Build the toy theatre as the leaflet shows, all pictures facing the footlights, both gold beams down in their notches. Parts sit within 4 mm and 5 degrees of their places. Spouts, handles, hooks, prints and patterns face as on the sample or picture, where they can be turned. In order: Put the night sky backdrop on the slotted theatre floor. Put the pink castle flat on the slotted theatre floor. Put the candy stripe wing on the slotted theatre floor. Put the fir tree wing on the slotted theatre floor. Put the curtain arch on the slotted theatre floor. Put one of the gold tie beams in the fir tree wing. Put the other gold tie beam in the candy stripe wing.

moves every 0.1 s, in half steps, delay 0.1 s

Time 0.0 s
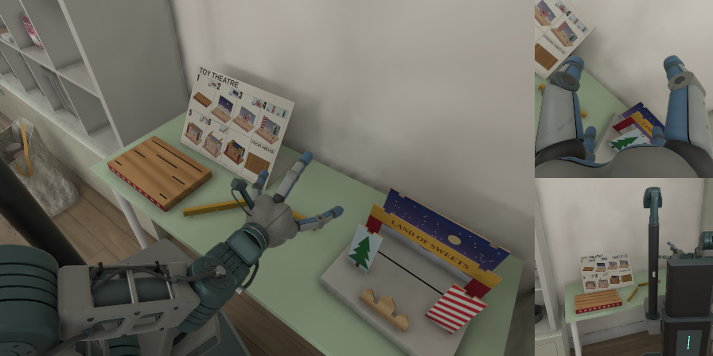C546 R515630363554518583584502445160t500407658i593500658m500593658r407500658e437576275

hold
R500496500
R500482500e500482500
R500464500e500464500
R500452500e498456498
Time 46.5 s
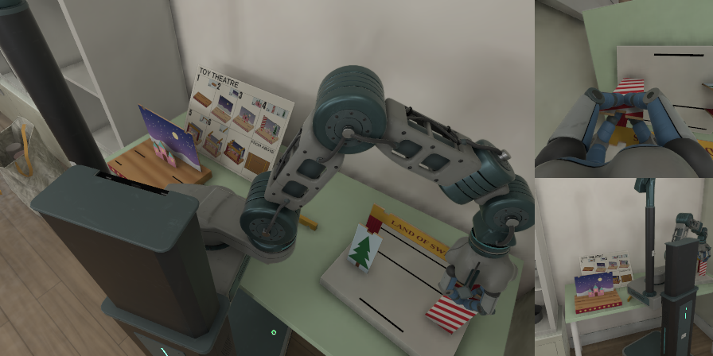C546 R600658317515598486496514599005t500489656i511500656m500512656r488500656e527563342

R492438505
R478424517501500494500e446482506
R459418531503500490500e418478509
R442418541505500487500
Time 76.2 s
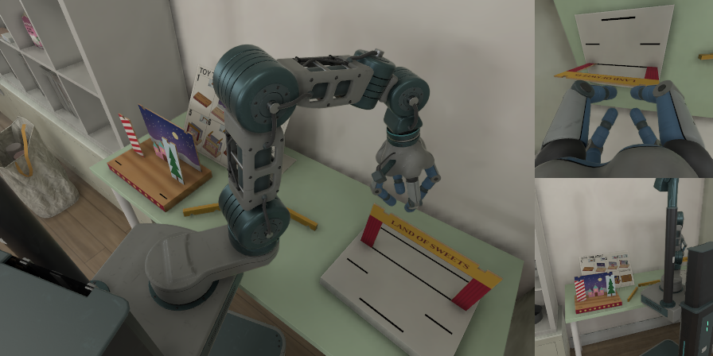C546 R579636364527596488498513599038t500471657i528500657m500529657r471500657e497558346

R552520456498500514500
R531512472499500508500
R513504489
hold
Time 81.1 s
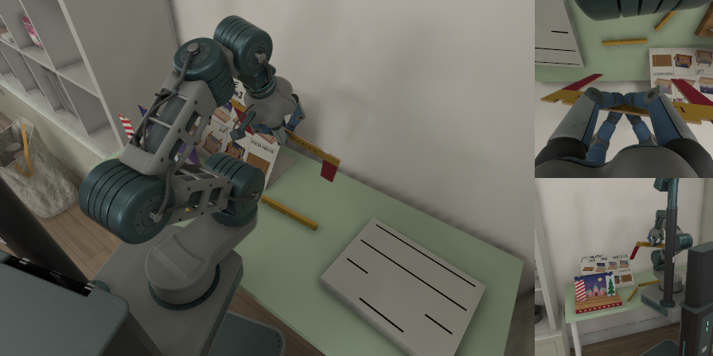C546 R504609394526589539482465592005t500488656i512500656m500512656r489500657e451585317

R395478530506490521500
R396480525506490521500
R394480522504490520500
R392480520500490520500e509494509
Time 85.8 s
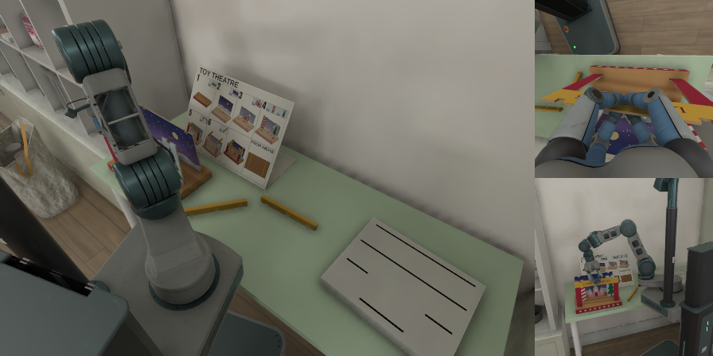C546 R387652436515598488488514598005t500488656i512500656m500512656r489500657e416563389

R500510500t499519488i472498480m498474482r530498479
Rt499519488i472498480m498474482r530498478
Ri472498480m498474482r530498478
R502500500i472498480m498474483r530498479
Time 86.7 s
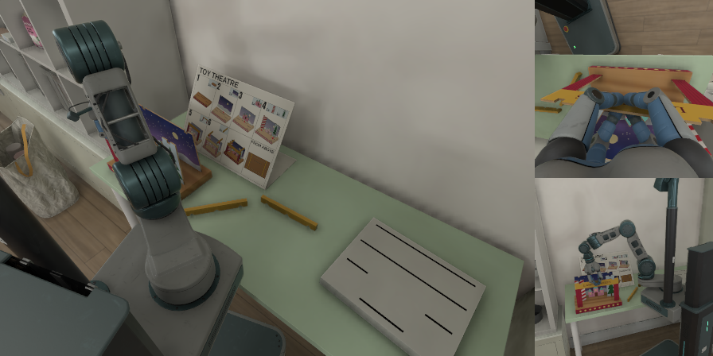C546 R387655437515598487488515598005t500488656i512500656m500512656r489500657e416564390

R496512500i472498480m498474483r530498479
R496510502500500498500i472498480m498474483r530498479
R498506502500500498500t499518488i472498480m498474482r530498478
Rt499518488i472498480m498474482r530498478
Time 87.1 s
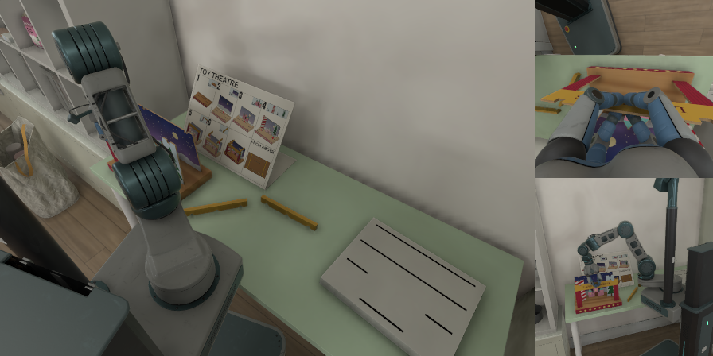C546 R386657437516598487488515598005t500488656i512500656m500512656r489500657e414565392

R500502500t499518489i472498480m498474483r530498479
Rt499519489i472498480m498474483r530498479
Rt499519489i472497480m498474483r530497479
Rt499514492i478498486m498480488r523498485
Rt500505498i492499496m499493497r508499496
Rt500499500i501500500m500501500r499500500
Rt500497500i503500500m500503500r497500500
Rt500495499i505500499m500505499r495500499
Rt500487500i513500500m500513500r486500500
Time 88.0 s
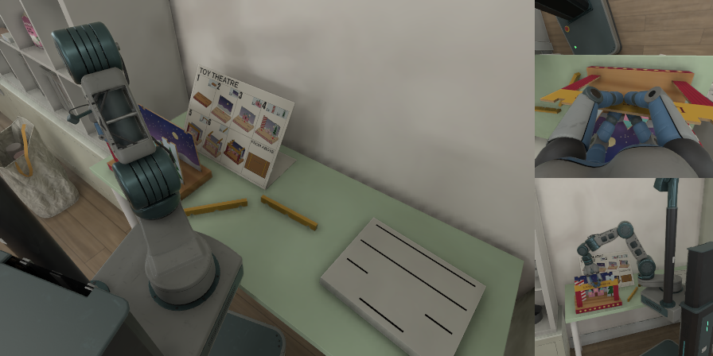C546 R386657437517598487488515598011t500485656i515500657m500515656r486500657e413565392

Rt500485501i515500501m500515501r484500500
Rt500492501i509500501m500509501r490500500
Ri503500501m500503501r497500501
Rt500502500
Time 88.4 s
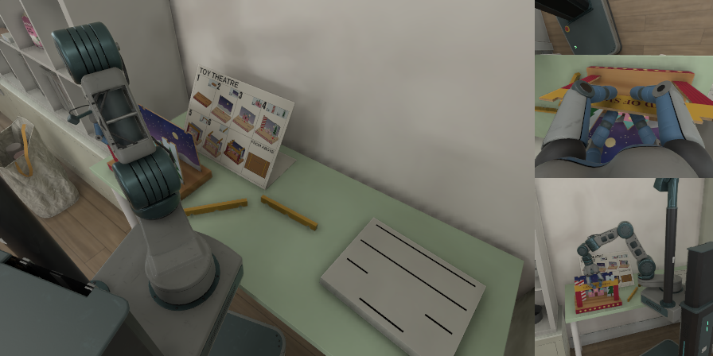C546 R386658437517598486488516598037t500472657i528500657m500528657r472500657e413565392

hold
Rr501500500
R502498498
R506486495
R513470491
R522448483
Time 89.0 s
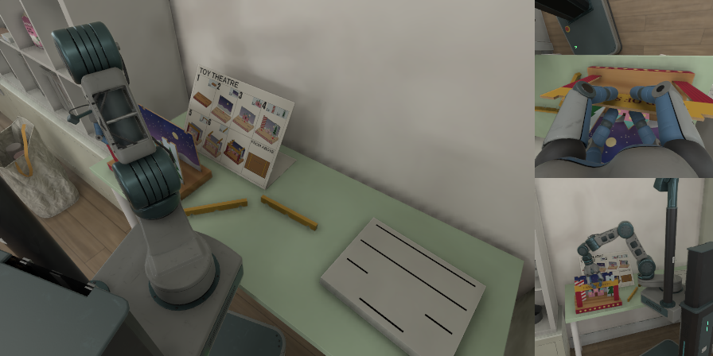C546 R386656437517598487488516598035t500473657i527500658m500527657r473500658e414565391

R534432478500502500500
R550434482506506497500
R570448492515510494500
R585470507523516493500
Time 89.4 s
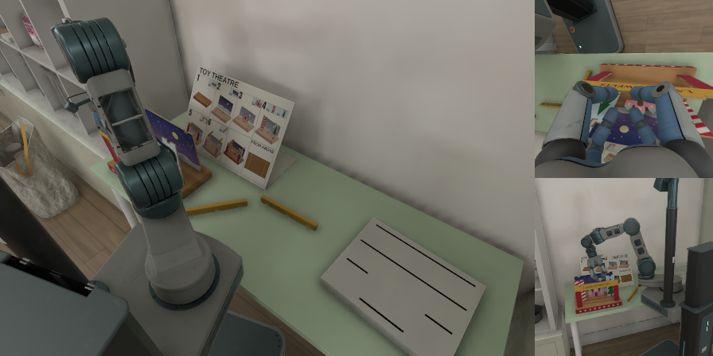C546 R394644433516598488490513599035t500473657i527500658m500527657r473500658e422561384

R594488518527522493500e544488457
R599500523529524491500
R601504525529524491500
R606504529529526493500
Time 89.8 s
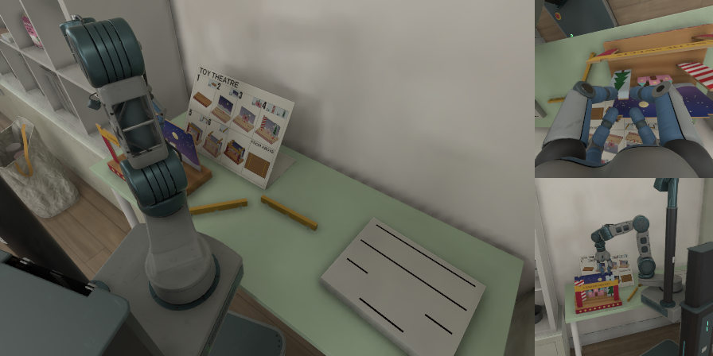C546 R413640437520598504505495600035t500473657i527500658m500527657r473500658e432558374

R608502529530528495500
R608502529528530495500
R608504527524530497500
R601508525520528498500
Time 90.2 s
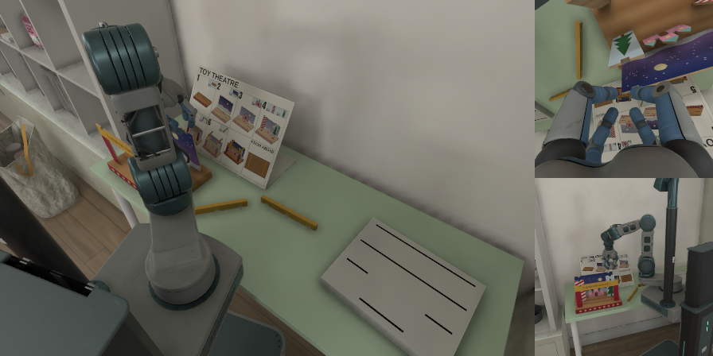C546 R436640443526594520524474593035t500473657i527500658m500527657r473500658e441558368

R591512522518524498500
R564512515512518499500
R539508510508512501500
R517504504
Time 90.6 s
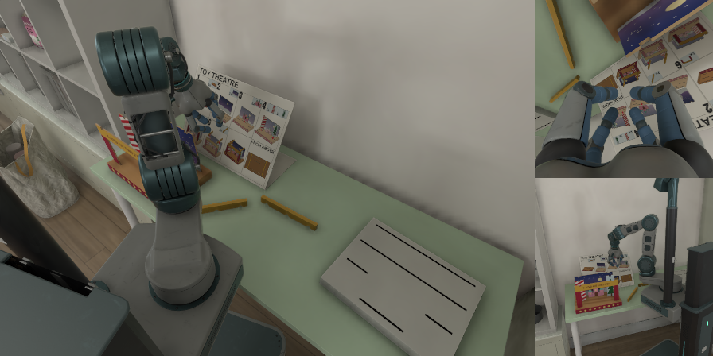C546 R455643448531592526540463584035t500473657i527500658m500527657r473500658e446558367

R506502501502502500500
hold
R500500500
B499500500
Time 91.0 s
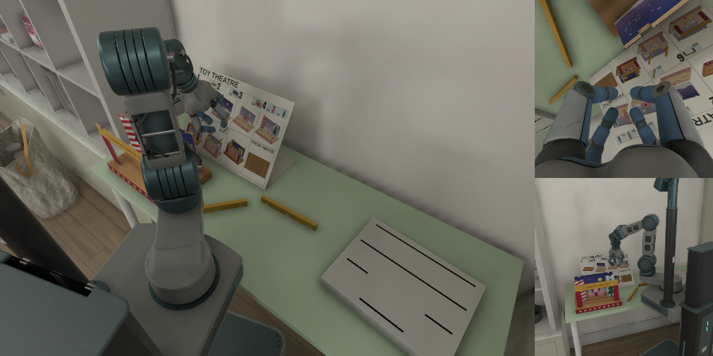C546 R457643449531591527542461582035t500473657i527500658m500527657r473500658e446558367

B492500500
B480500500
B466500500
B455500500
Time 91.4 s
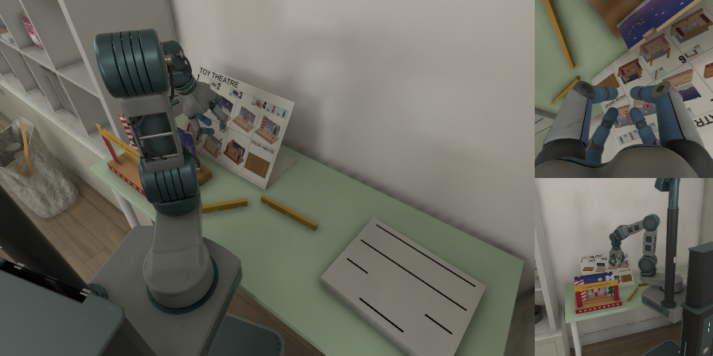C546 R456643445531591527542461582035t500473657i527500658m500527657r473500658e445558363

B447500500
B442500500
B441500500
B445500500
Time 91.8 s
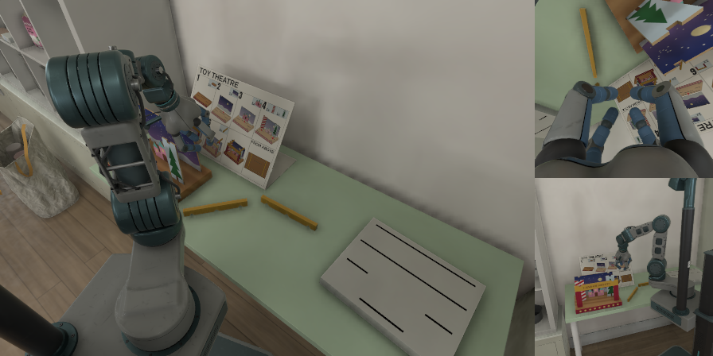C546 R449643423531591527542461582035t500473657i527500658m500527657r473500658e438558341

B452500500
B462500500
B474500500
B488500500
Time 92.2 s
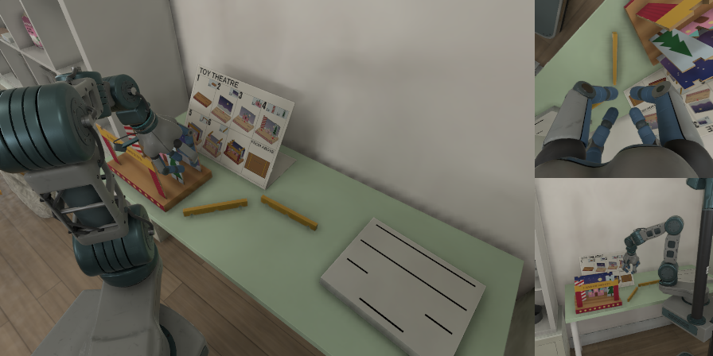C546 R441643403531591527542461582035t500473657i527500658m500527657r473500658e431558321

hold
hold
hold
hold
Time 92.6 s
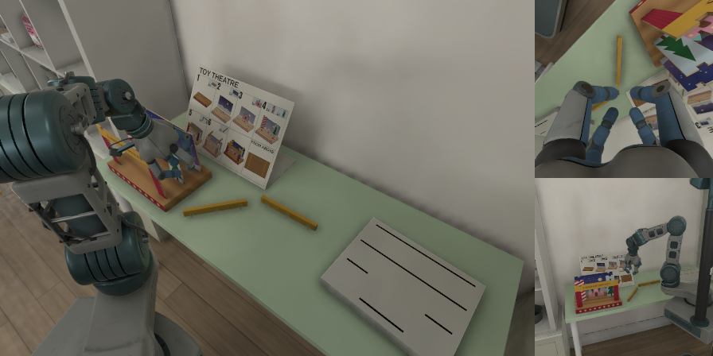C546 R441643400531591527542461582035t500473657i527500658m500527657r473500658e430558318

R512506503500504500500
R527512505502508500500
R549524509504516502500
R570532513504524504500
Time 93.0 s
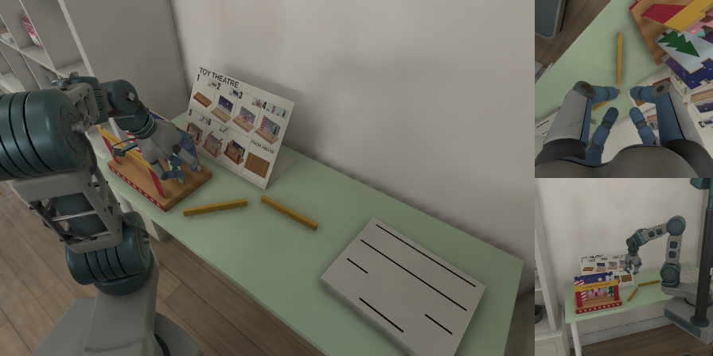C546 R443644401532591527544461580035t500473657i527500658m500527657r473500658e430558319

R586542515502530504500
R592546516502532502500
R596548516502534502500
R596550514502534504500
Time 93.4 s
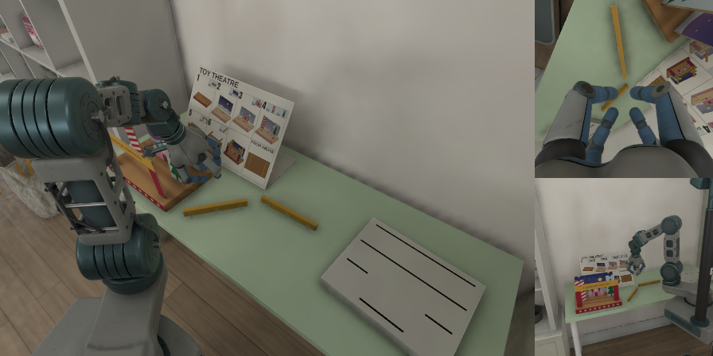C546 R460653404535591522561460569035t500473657i527500658m500527657r473500658e434558329

R596554512498532504500
R592556512496532504500
R592558512492534505500
R592560510491534507500
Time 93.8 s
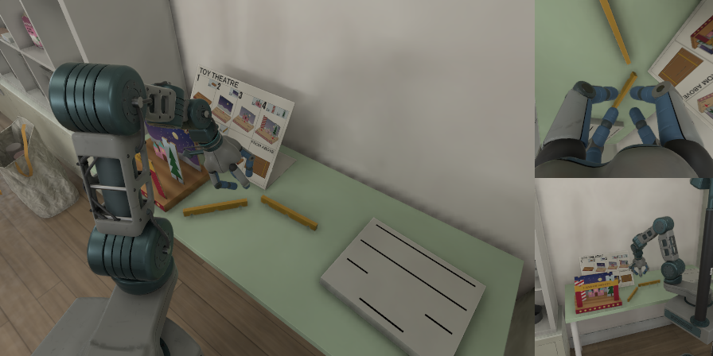C546 R481664406537592511577463552035t500473657i527500658m500527657r473500658e442561345

R589562508489532507500
R587562507489532507500
R579560505489530507500
R569554503489526507500
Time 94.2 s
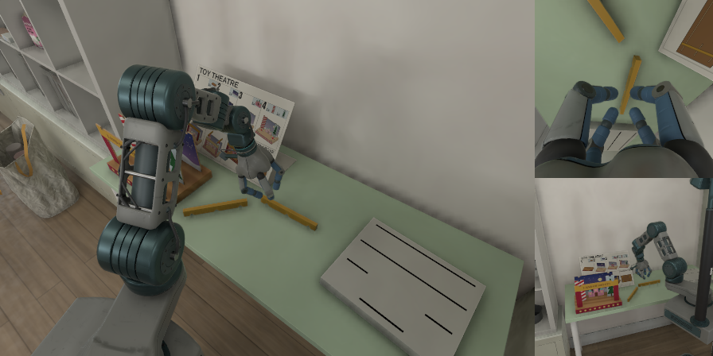C546 R500678408532594494590471534035t500473657i527500658m500527657r473500658e456572362

R550538501490518505500
R530522501494510503500
R512510501498504502500
hold
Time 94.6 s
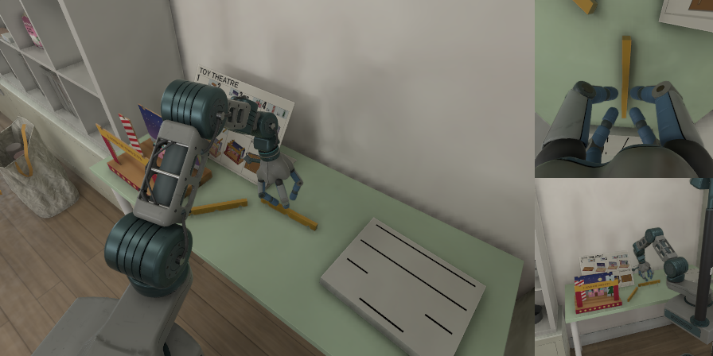C546 R511687408526595483595478522035t500473657i527500658m500527657r473500658e466582370

R500500500
hold
hold
R502506498
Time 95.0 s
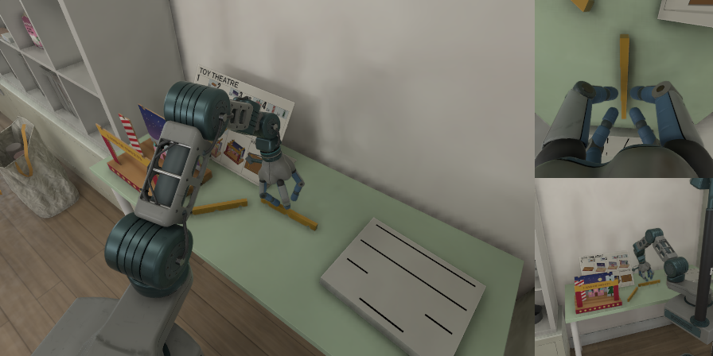C546 R512687408526595482595478521035t500473657i527500658m500527657r473500658e466583371

R508516495
R511524493500502500500
R511528493
R507532493
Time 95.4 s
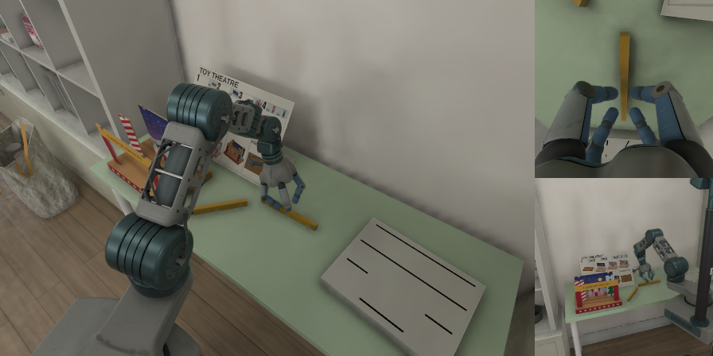C546 R513690407526595482595478521035t500473657i527500658m500527657r473500658e467584371

R506534495
R504530498
R502522500
hold
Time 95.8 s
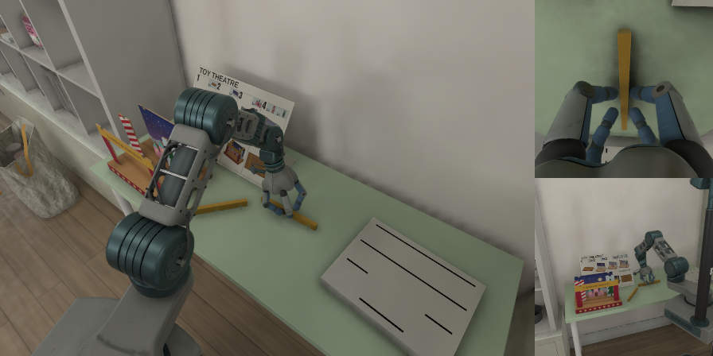C546 R514697406526595482595478520035t500473657i527500658m500527657r473500658e469588373

R500502498
R500502498
hold
Rt500504500i495500500m500495500r506500500
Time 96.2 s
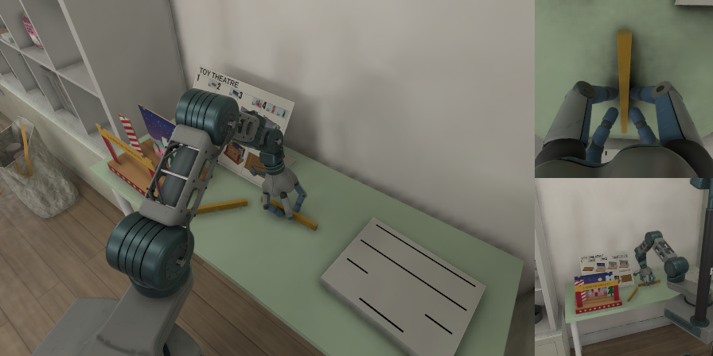C546 R514698406526595482595478520035t500473657i527500657m500527657r473500658e470588373

hold
R500502500t500504500m500495500r506500500
R500502500t500504500i495500500m500495500r506500500
R500504500t500504500m500495500r506500500
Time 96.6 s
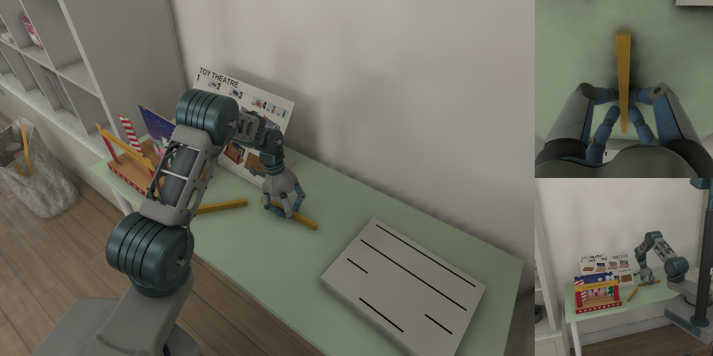C546 R514699406526595482595478521025t500478657i522500657m500522658r479500658e470588373

Rt500502500i501500500m500499500r501500499
Rt500501499i497500498m500495497r505500497
Rt500504498i492500496m500490495r510500495
R502502500t500506497i488500495m500487494r513500494
R502498500i489500495
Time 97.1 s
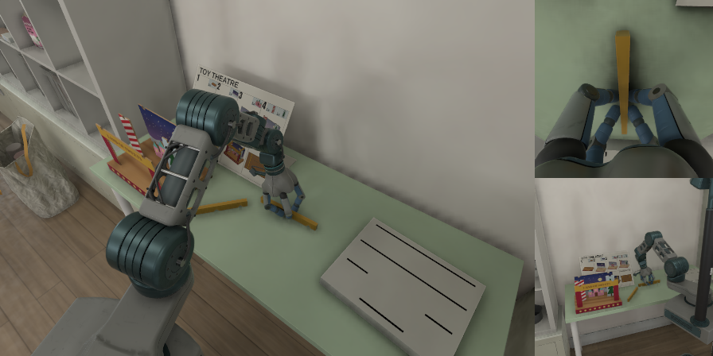C546 R514699406526595482595478521021t500480657i520500656m500520657r481500657e470589374

R502486500
R496468502500498498500m500489495
R481448508506490497500
R464432518510480497500
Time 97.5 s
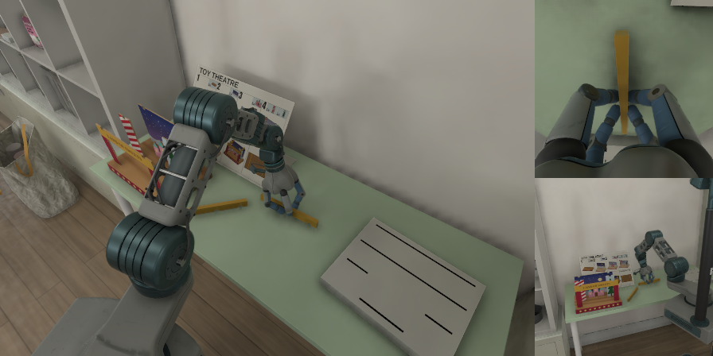C546 R514694407527595483595477522020t500480656i519500656m500519657r481500657e469587373

R448430526511472495500
R441436531513466493500
R435440531511464493500
R433440531510464495500
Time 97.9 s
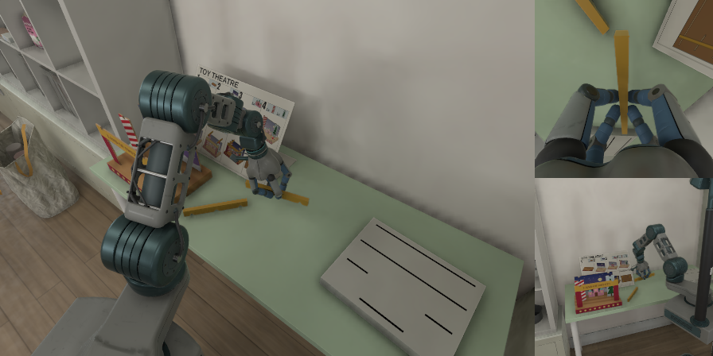C546 R503680413533594499587470539020t500480656i519500656m500519657r481500657e459575365

R429442532510462495500
R427444532508462495500
R423442531506462495500
R421442531504462496500
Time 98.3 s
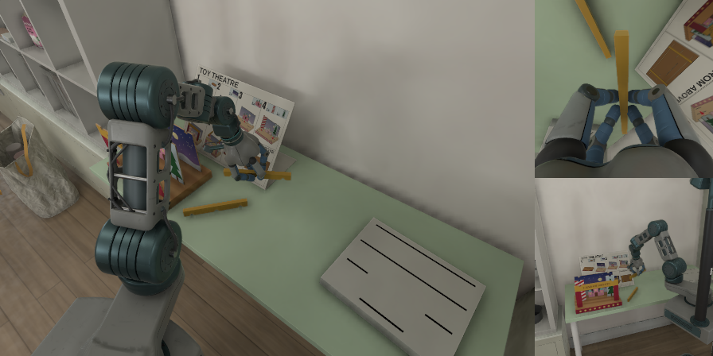C546 R487667420535593515571464560020t500480656i519500656m500519657r481500657e449567356

R419442529502462496500
R417444529500462496500
R414444527498462496500
R412446526498462496500
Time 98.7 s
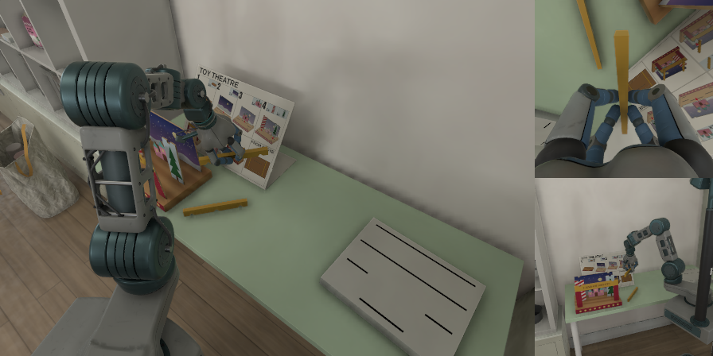C546 R472656425532591524553461575020t500480656i519500656m500519657r481500657e440562348

R412450524496462496500
R412454522494462497500
R412462520491462495500
R407468516489462495500
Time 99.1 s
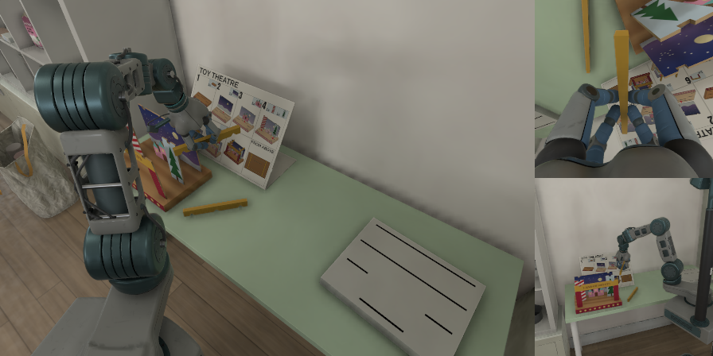C546 R450645431527592530525463590020t500480656i519500656m500519657r481500657e434561345

R407474514487464495500
R409482514486466498500
R411496512486468498500
R420508509486470498500
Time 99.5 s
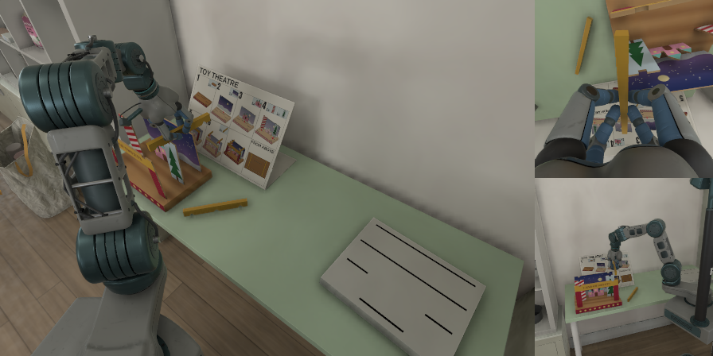C546 R430640434522594527499472596020t500480656i519500656m500519657r481500657e427562347

R446518506490480497500
R474524503496490498500
R494518501
R500506500
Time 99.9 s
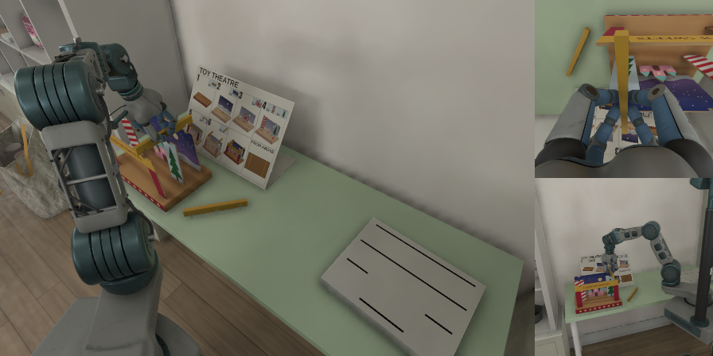C546 R420644435520595524486478597020t500480656i519500656m500519657r481500657e421565352

R500498500500500502500
R500498500i491499496r512499494
hold
hold
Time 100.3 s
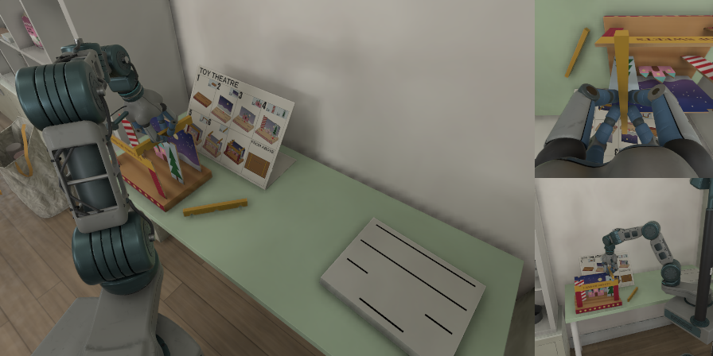C546 R420644435519595525486478597020t500480656i519500656m500519657r481500657e421565352

hold
R498506496504502496500
R497514494507504491500
R495514494507502493500
R498514498
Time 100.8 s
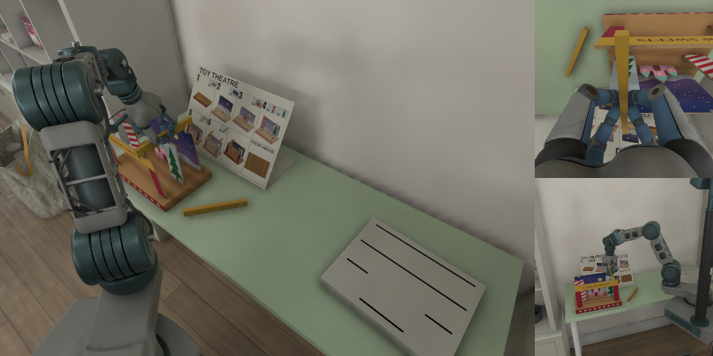C546 R420645434521594526486477596020t500480656i519500656m500519657r481500657e420565351

R500514500
R500514500
R500510500
hold
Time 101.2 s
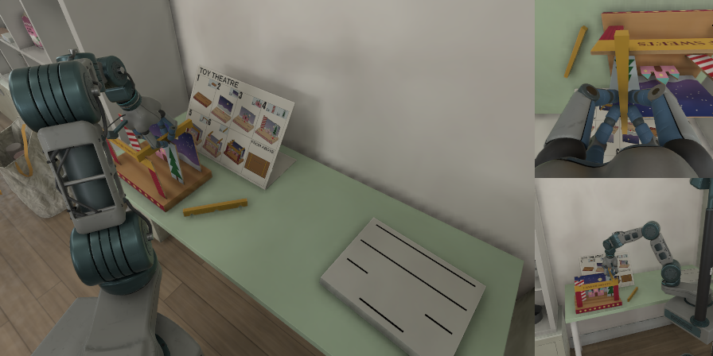C546 R419649434523593528487475596020t500480656i519500656m500519657r481500657e419565351

hold
hold
R500502498
R502506500
R505506506
